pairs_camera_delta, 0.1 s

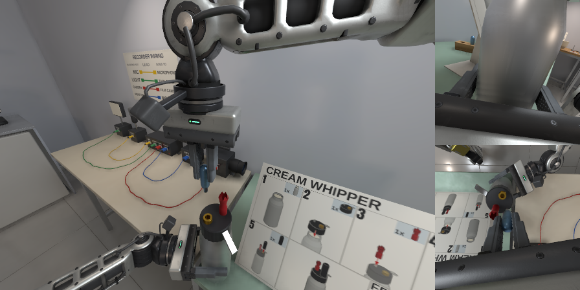R -24 51 268, 0 88 47, -95 -14 27, 16. L 13 274 377, 100 0 -3, -3 47 -88, 78. Base. Camera 499, 0 -88 -47

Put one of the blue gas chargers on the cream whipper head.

R: position x=+3 y=+37 z=+2 rotation rx=-0.5 ry=+2.3 rz=+1.5 grip=-16 | L: position x=+0 y=+0 z=+0 rotation rx=-0.1 ry=-0.2 rz=+0.2 grip=-10 | base forward=+0 left=+0 turn_left=+0.0
